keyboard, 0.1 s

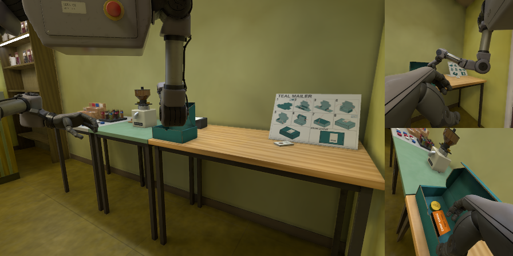R -101 204 1125, 0 100 0, -6 0 100, 61, tips 15 9 124, 24 85 125, 5 85 125, -11 40 66, -27 38 59. L -428 177 784, 74 61 -29, -62 44 -65, 48, tips 15 -16 124, 23 -79 125, 5 -78 125, -14 -79 122, -35 -79 109. Base. Camera 1110, 0 21 98, 100 2 0

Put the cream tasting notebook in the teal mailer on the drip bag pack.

R> x1 B 0 -3 -0.4
